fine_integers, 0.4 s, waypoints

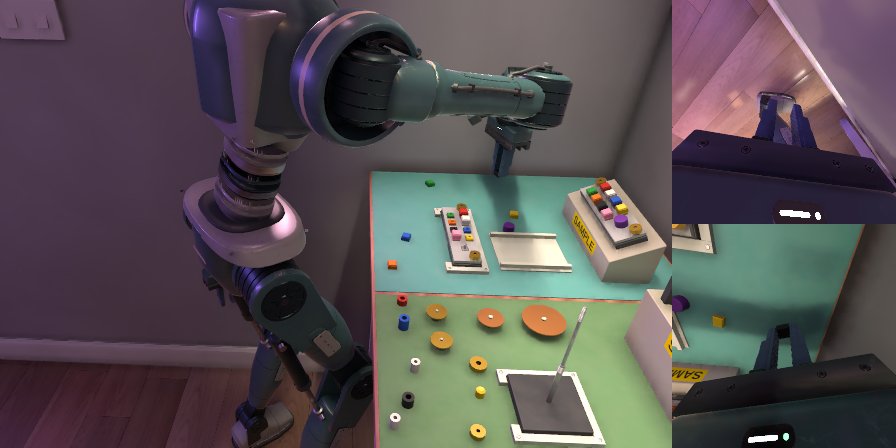R 558 -90 863, 1 0 -100, 26 96 0, 17. L -7 319 404, -2 -1 -100, 100 1 -3, 21. Base. Camera -357 -784 1454, 45 69 -57, 84 -54 1
55823,-8960,86270,4181,31041,-31,1708,-704,31949,40354,-22073,-22238,429,2059,0,0,0

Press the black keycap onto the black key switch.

50048,-11286,86895,-544,31392,-57,1142,-710,31955,40358,-22071,-22237,430,2059,9,-10,-3
